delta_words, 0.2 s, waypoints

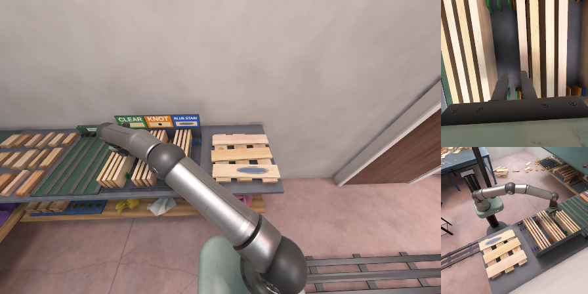R -457 615 499, -6 96 27, 100 6 4, 21. Base. Camera 738, 0 74 67, 100 0 0

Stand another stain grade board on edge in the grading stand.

R right 0 tipleft 1 B500447500
